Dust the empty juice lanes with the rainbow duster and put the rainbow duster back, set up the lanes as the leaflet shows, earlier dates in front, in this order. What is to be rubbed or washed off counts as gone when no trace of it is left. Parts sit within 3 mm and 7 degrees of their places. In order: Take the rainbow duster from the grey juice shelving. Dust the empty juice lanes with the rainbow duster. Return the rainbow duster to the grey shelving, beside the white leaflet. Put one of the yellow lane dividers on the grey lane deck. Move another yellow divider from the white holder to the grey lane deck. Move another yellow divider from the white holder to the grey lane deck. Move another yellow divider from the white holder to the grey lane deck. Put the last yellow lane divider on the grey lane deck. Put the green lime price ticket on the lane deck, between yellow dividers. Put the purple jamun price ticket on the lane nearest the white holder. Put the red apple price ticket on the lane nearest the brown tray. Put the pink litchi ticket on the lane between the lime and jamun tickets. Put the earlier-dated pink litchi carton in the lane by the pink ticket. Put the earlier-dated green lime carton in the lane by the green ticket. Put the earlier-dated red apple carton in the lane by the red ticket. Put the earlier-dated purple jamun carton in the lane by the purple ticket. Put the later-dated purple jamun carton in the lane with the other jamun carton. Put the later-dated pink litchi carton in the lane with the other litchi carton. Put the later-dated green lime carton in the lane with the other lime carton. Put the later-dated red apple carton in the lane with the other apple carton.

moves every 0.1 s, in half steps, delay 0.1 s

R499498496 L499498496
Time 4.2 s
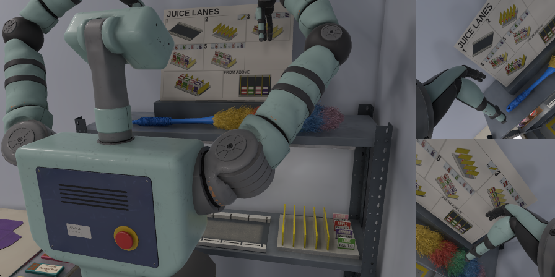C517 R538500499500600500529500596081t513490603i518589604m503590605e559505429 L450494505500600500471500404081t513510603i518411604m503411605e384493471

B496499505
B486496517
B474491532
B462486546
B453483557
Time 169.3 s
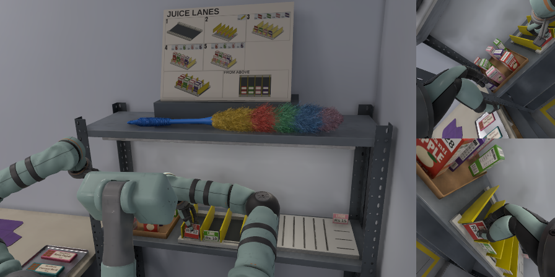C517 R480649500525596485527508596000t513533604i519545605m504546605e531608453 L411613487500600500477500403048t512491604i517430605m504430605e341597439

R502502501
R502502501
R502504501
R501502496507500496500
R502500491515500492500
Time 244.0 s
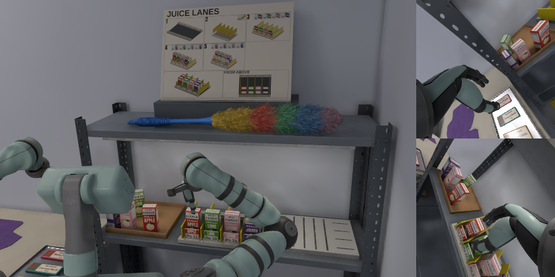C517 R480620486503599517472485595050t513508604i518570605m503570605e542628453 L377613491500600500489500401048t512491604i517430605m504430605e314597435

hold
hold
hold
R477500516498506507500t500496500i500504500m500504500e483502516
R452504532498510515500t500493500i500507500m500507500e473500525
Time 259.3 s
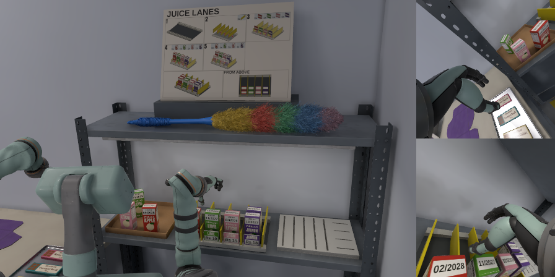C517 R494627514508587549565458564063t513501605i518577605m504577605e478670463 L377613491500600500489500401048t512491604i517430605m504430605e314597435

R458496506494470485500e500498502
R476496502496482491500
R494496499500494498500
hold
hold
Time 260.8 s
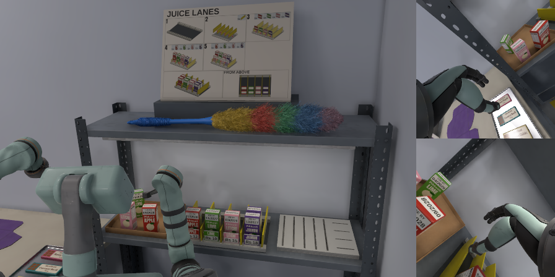C517 R465627519511590543493458590063t513501605i518577605m504577605e476666465 L377613491500600500489500401048t512491604i517430605m504430605e314597435

R455498501496468484500e535482516
R457498500494468483500e546476518
R457498500494468483500e550470519
R455500501496468484500e537472516
R455500501496468484500e513478511
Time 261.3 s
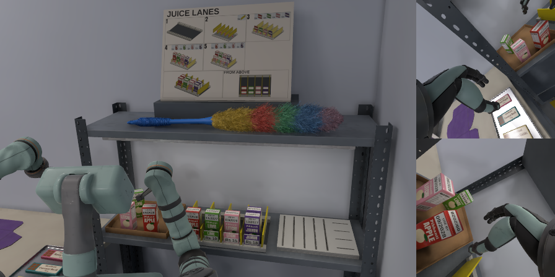C517 R451627520514590542459467585063t513501605i518577605m504577605e483660469 L377613491500600500489500401048t512491604i517430605m504430605e314597435

R454498499494466485500
R456500496494466485500
R456500496496468484500
R456502498496468483500
R458502496496468483500
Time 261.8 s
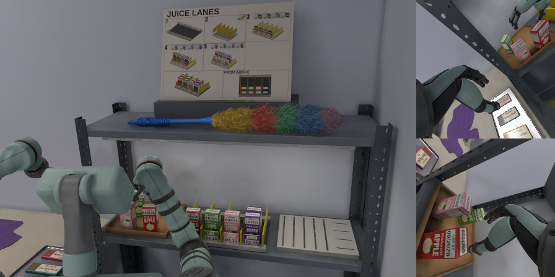C517 R438628521515589542430480569063t513501605i518577605m504577605e482654471 L377613491500600500489500401048t512491604i517430605m504430605e314597435

R458500496496468484500
R458502496496468484500e500470508
R460504497496468483500e500468508
R465502498496470484500
R473502498495474487500
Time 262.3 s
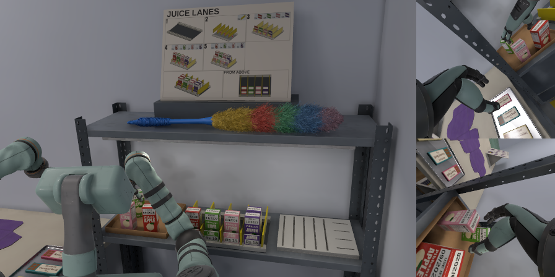C517 R426630521518588543410497544063t513501605i518577605m504577605e480647473 L377613491500600500489500401048t512491604i517430605m504430605e314597435

R482500500496480491500
R492498500499490496500
hold
R503496497500500500500
hold
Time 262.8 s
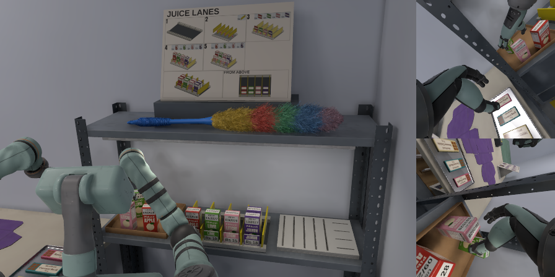C517 R421630522519588544405505531063t513501605i518577605m504577605e477643473 L377613491500600500489500401048t512491604i517430605m504430605e314597435

R503500497
R503512495
R503522497e514516499
R503528497e523512501
R505526497498500500500
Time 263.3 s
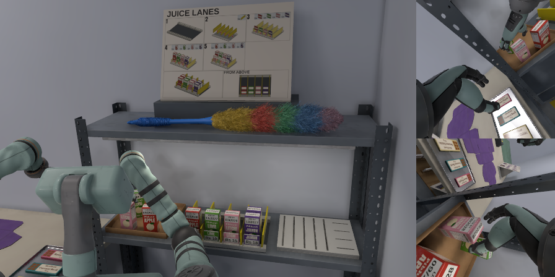C517 R421633522519588544405505531063t513501605i518577605m504577605e478645473 L377613491500600500489500401048t512491604i517430605m504430605e314597435

R505514497
hold
hold
Rt500502500i500498500m500497500
Rt500504500i500496500m500495500
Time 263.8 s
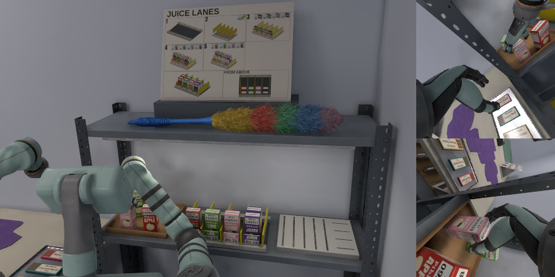C517 R421638521519588543405505531063t513501605i518577605m504577605e480647473 L377613491500600500489500401048t512491604i517430605m504430605e314597435

Ri500496500
Rt500504500i500495500m500495500
Rt500504500i500495500m500495500
Rt500504500i500495500m500495500
Rt500504500i500495500m500495500
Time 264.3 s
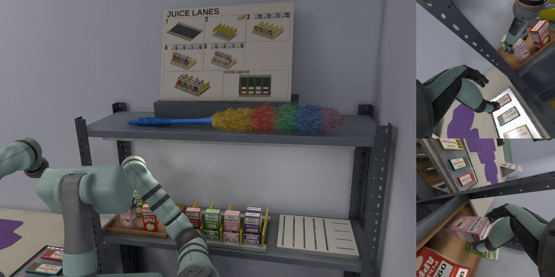C517 R421638521519588543405505531051t513507605i517571605m504570605e480647473 L377613491500600500489500401048t512491604i517430605m504430605e314597435

Rt500504500i500495500m500495500
Rt500504500i500495500m500495500
Rt500503500i500498500m500499500
Rt500512499i500494499m500497499
Rt501520497i500489498m500495498
Rt501523496i500487498m500493498
Rt501523495i500485497m500491498
Ri500484497m500490498
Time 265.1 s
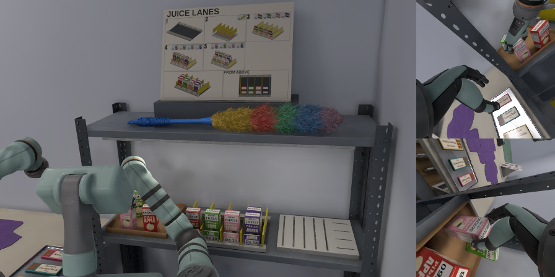C517 R421638521519588543405505531043t513511604i518566605m504566605e480647473 L377613491500600500489500401048t512491604i517430605m504430605e314597435

hold
R501496498
R501494498
R501476498
R503458495502500500500
R505456486506500501500
R507458480513500503500
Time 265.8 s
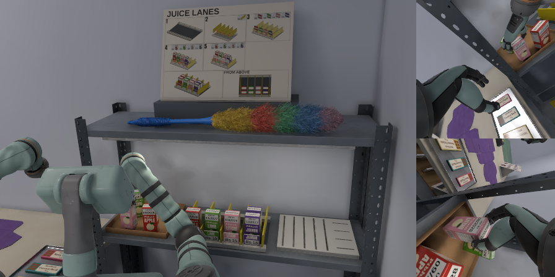C517 R421633522519588543405505531042t513511604i518566605m504566605e480644473 L377613491500600500489500401048t512491604i517430605m504430605e314597435

R517444475519498503500
R524428473525498502500
R529424476523498503500
R533430482521496503500e516482504
R536446487517498502500e515490502
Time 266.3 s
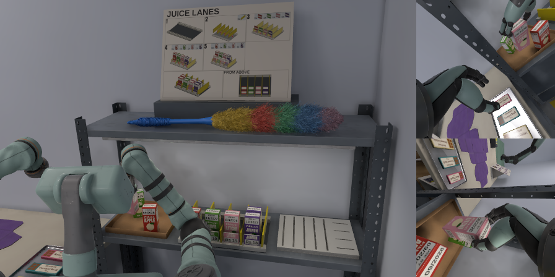C517 R426617516516579559404497529042t513511604i518566605m504566605e485638475 L377613491500600500489500401048t512491604i517430605m504430605e314597435

R534464489512500499500
R539476490510500500500
R543484491508498500500
R556492494508498498500
R569498495507500496500e544522493
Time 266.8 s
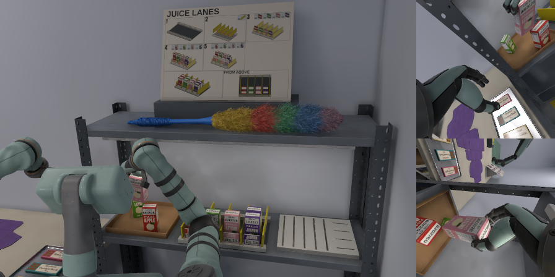C517 R436608514514571569404493527042t513511604i518566605m504566605e491637475 L377613491500600500489500401048t512491604i517430605m504430605e314597435

R577502495507500494500e547526490
R582504496505500495500e555526489
R587508495505500495500e558528486
R593510492505500495500e561530481
R598510488505502495500e564530474
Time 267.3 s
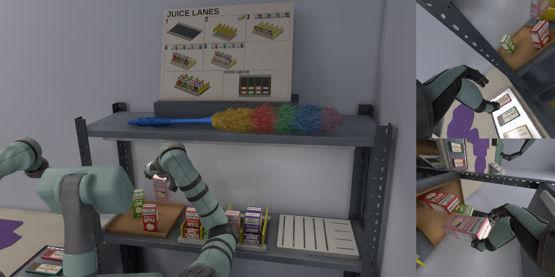C517 R457610514516566574403495526042t513511604i518566605m504566605e506643472 L377613491500600500489500401048t512491604i517430605m504430605e314597435

R602510487504502493500e563528470
R603512485502500493500e562528466
R605514484502500493500e559530463
R605514484502502493500e552530460
R603516483501502494500e546530460
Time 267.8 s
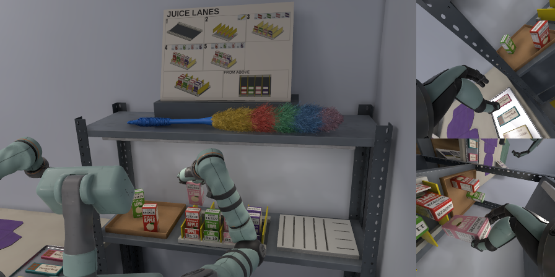C517 R485614511520561577403499525042t513511604i518566605m504566605e525651463 L377613491500600500489500401048t512491604i517430605m504430605e314597435

R600518481501502494500e541530459
R594520481499500494500e538528462
R575518486495500497500e529520468
R553514491493502498500t502523496i499485497e519512477
R527506493e508506490
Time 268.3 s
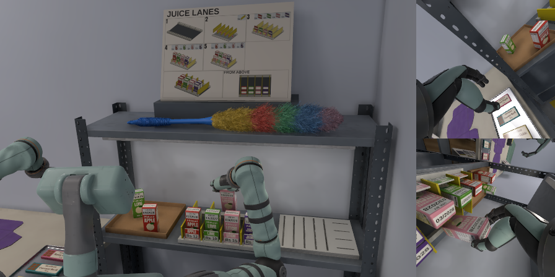C517 R511620507522560577403504525042t513511604i518566605m504566605e536658452 L377613491500600500489500401048t512491604i517430605m504430605e314597435

R507500496e501504498
R500496498500500500500
hold
hold
R495498497505498495500
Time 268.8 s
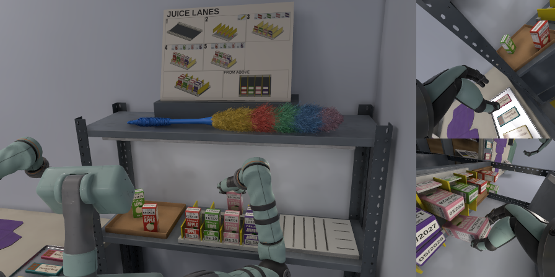C517 R515621506523562575403505526042t514510604i517566605m503565605e538658450 L377613491500600500489500401048t512491604i517430605m504430605e314597435

R493500498506498492500
R496506501495498497500
R499512504482498502500
R502516508473500507500
R502518508469500508500
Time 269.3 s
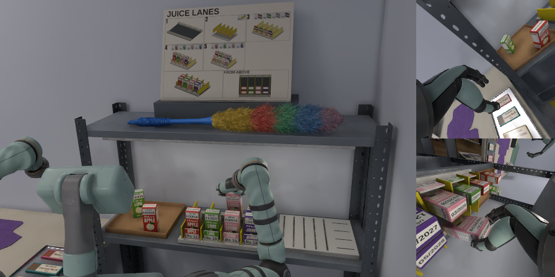C517 R514623507523564573403508524042t514510604i517566605m503565605e539658450 L377613491500600500489500401048t512491604i517430605m504430605e314597435

R502518508469500508500t500523495m501492498e511476501
R502518508471500507500
R502514508477500506500
R501508504483500504500
hold
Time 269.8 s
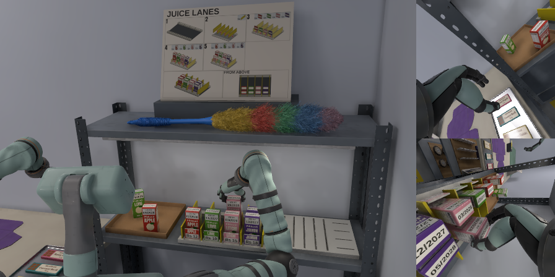C517 R515630510518583552403508522042t514511604i517566605m504565605e543651449 L377613491500600500489500401048t512491604i517430605m504430605e314597435

hold
hold
hold
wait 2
R497496497
hold
